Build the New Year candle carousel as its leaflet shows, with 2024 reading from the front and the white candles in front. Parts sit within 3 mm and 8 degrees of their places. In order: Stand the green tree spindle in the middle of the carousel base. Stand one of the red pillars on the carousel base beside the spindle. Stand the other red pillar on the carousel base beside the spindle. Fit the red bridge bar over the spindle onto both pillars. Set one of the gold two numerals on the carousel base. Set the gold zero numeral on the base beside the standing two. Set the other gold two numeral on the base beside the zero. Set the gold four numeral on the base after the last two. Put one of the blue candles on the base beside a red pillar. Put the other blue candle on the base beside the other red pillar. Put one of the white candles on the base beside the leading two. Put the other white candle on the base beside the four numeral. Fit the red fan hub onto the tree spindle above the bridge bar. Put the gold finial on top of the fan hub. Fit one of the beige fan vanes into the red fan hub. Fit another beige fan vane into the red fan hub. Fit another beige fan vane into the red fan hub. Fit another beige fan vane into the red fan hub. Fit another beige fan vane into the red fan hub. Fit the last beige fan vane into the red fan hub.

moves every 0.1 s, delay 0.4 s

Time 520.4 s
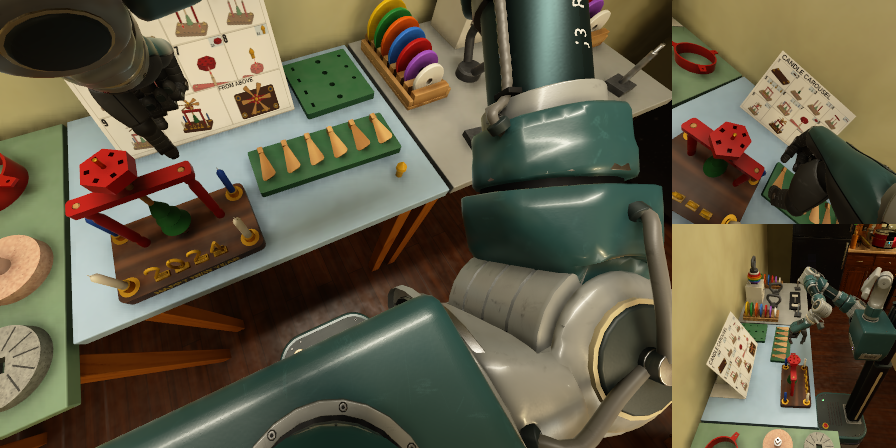C566 R456566317497600500472499596021t515521624i515571625m506543574r490540566l479539560e535516333

R559505518500536498500e536475476
R559516518500536498500t500499500i500502500
R558530518500535499500
R558543519500535499500
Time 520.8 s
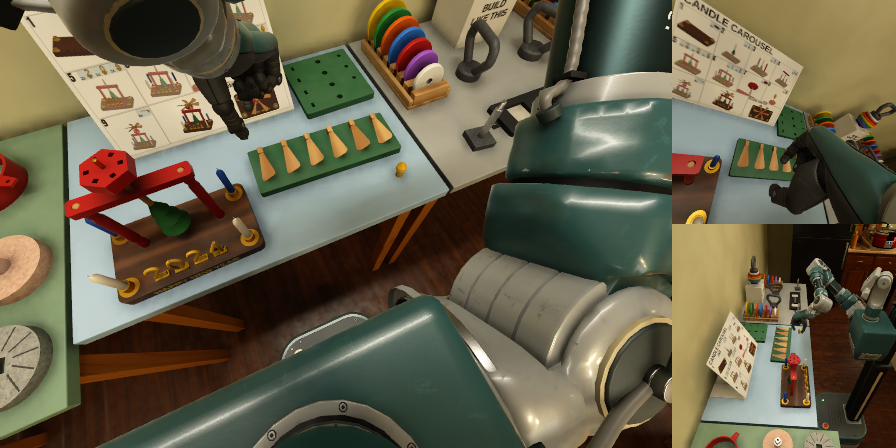C566 R477566324497600501516499599017t515524624i515569625m506543573r490540565l479539559e551506326

R558549519500536499500
R558551517500536499500
R557551516500535499500
R556551516500534499500
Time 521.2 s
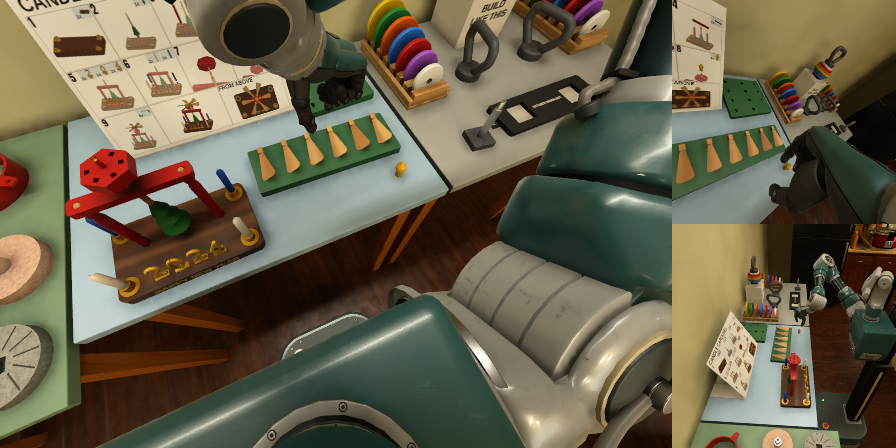C566 R504580333499600501566500575019t515523624i515571625m506543574r490540566l478539560e564509324

R551548515500531499500
R538537511500523499500e522523495
R524524507500515499500
R510511503
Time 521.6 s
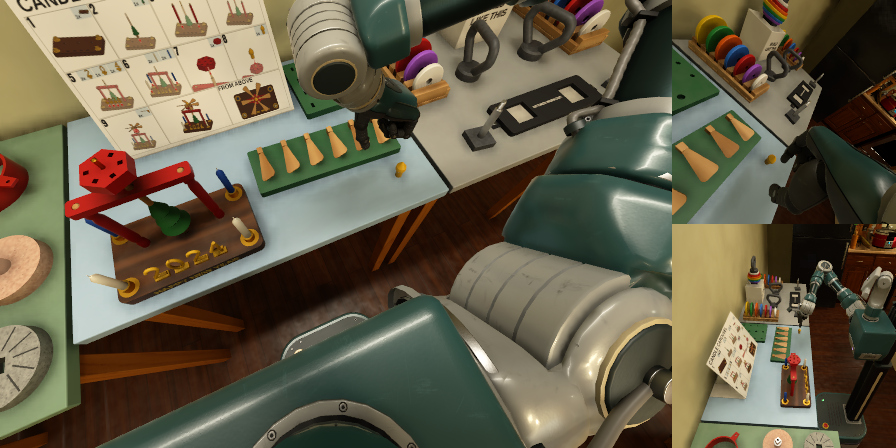C566 R525599339499600501592500540019t515523624i515571625m506543574r490540566l478539560e578524325

R503503500500502500500
hold
R499499499
hold
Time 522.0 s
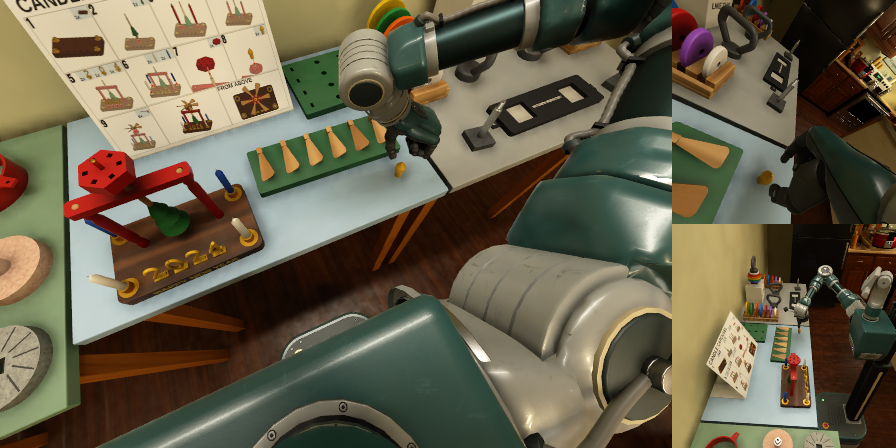C566 R537611343500600500599500516019t515523624i515571625m506543574r490540566l478539560e584532324

hold
hold
hold
hold
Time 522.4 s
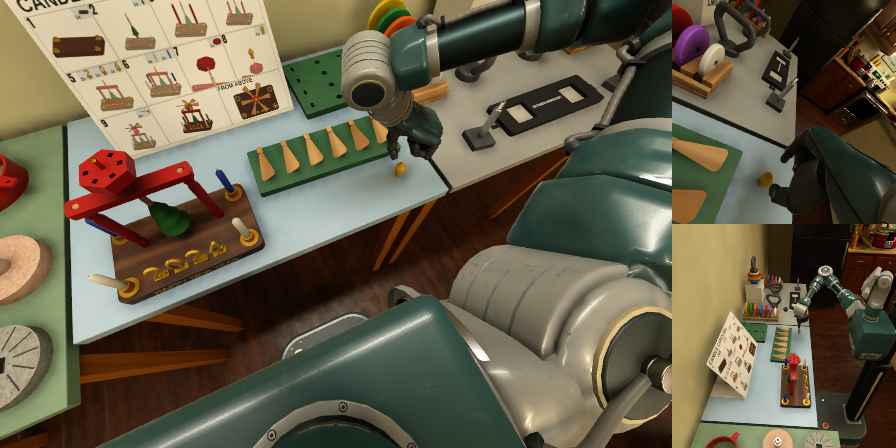C566 R537611343500600500599500516019t515523624i515571625m506543574r490540566l478539560e584532324

hold
hold
hold
hold
hold
R499499499
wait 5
R499504499
R498509498
R498518498
R499523498t500503500i500499500
R500521499t500505500i500496500
R500514499501501500500
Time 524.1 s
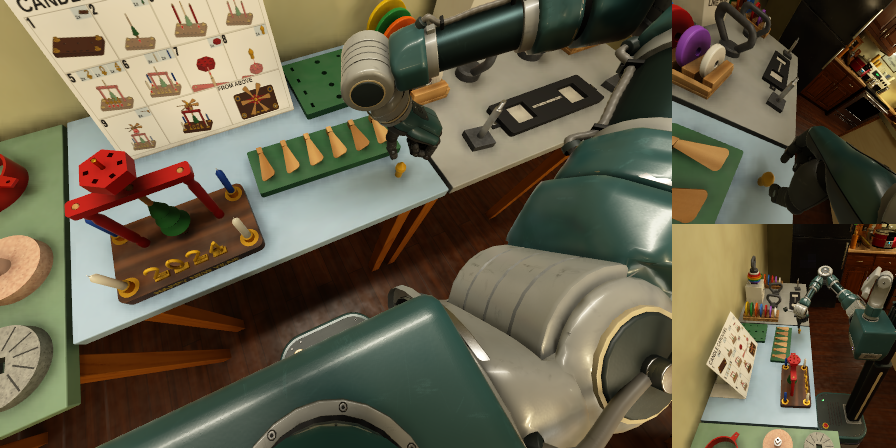C566 R537612343500600500599500516019t515523624i515571625m506543574r490540566l478539560e583532324

Ri500496500
R499501499t500503499r500500499l500500499
Rt500501500i499499500r499500500l501500500
Rt500504500i500496500r500500501
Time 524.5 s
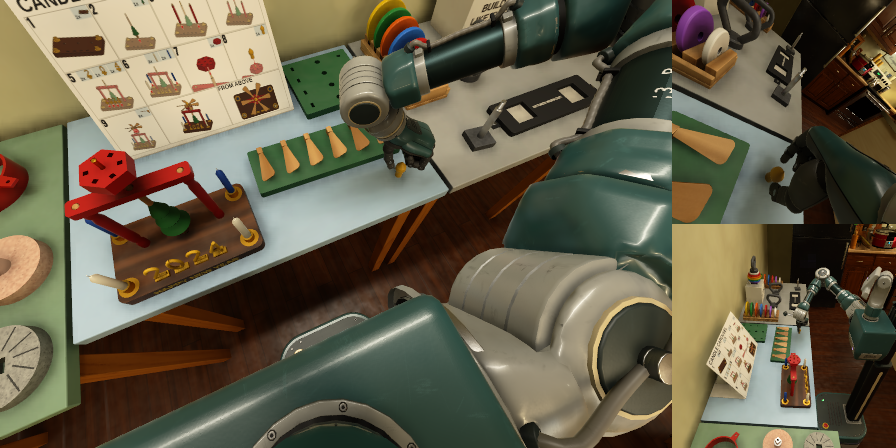C566 R537620343500600500599500516014t515527624i516568625m506543574r490540566l478539560e581536327

Ri500496500r500500501
Rt500504500i500495500
Rt500502499i500497499r500500499
Rt500503499m500500498r500500498l500500498
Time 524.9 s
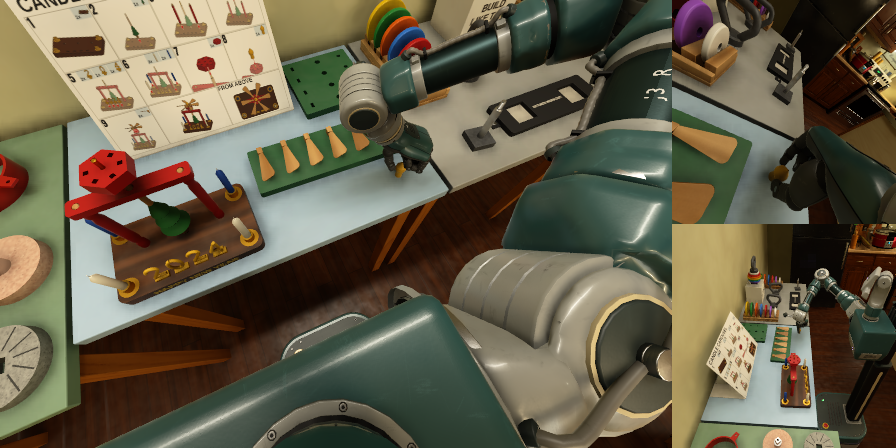C566 R536621343500600501599500515010t515529624i515566625m506543574r490540566l479539559e581536327

Rm500500497r500500497
Rt500505499i500496499r500500497l500500498
Rm500500498l500501498
hold
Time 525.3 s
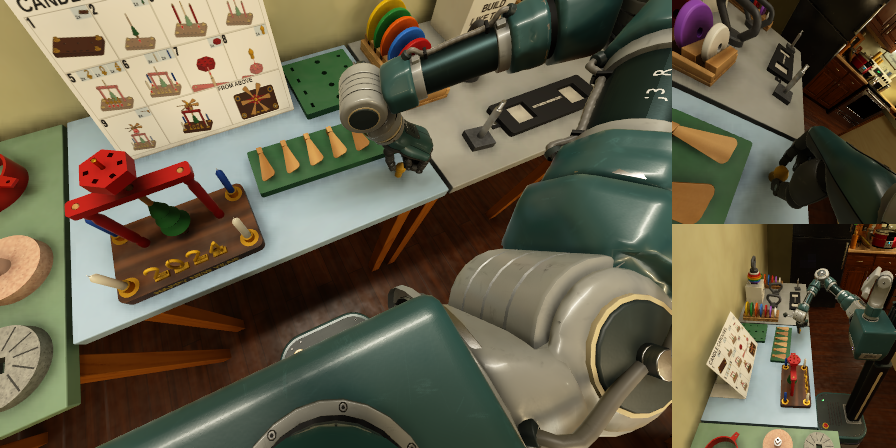C566 R536621343500600501599500515009t515530624i515564625m506543573r490540565l479539559e581536327

hold
R500492499
R499482498500499500500m500500499r500501499
R494467497500498500500
R486457494500496500500
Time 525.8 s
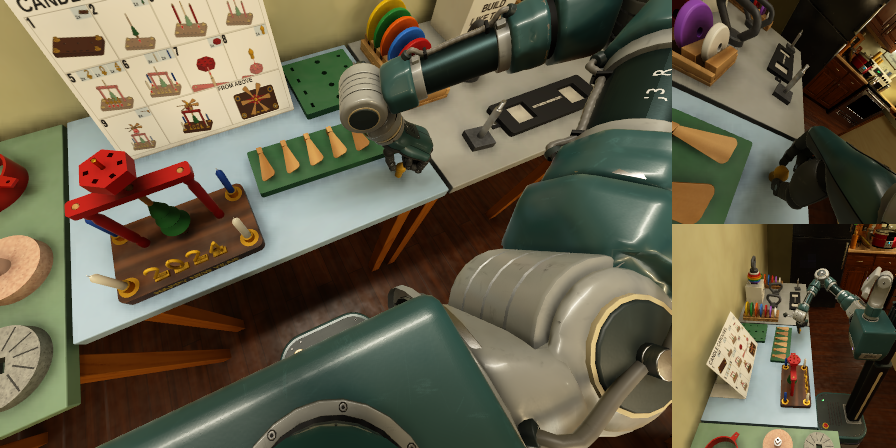C566 R536621343500600501599500515008t515530624i515564625m506544570r490540563l479540556e581536327

R471450490500491500500
R457448486500486500500
R447448482500482499500e460458505
R443448480500481500500e451443495
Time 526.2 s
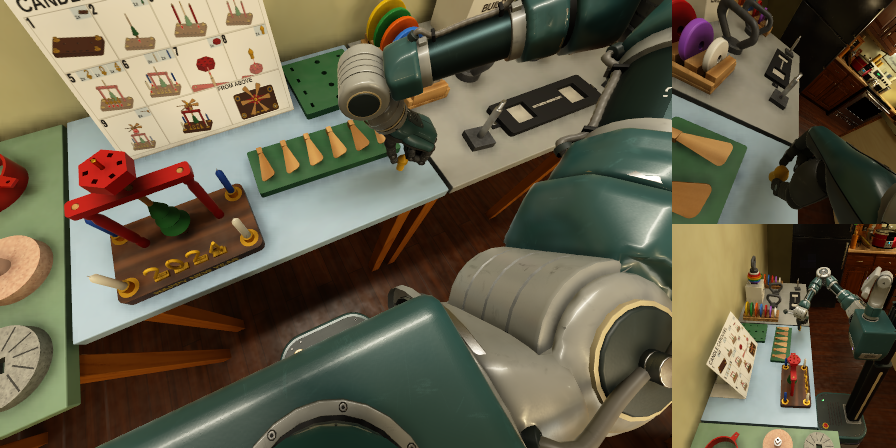C566 R533606342500600501598500520008t515530624i515564625m506544570r490541562l479540556e582532325

R442448480500481500500e449435483
R443448480500481500500e452440475
R442449480500481500500e455448470
R442449480500480501500e460461473
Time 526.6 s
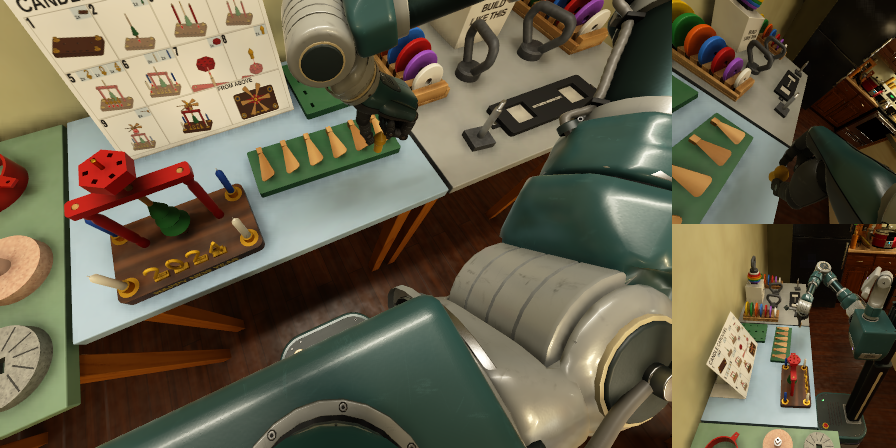C566 R511585335500600501590500544008t515530624i515564625m506544570r490541562l479540556e567514326

R442452480500480501500e463466470
R442457481500481501500e464474473
R441469480500481501500e462485481
R441482480500480500500e461495491
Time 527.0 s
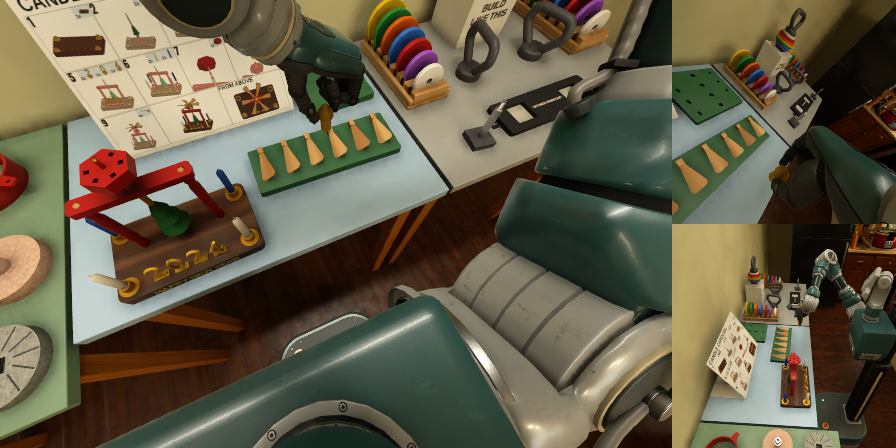C566 R488563327500600501574499567008t515530624i515564625m506544570r490541562l479540556e547492315

R442493481500480500500e459500495
R442499480500480501500e459503495
R442501479500480501500e460505494
R442501480500481501500e460509496
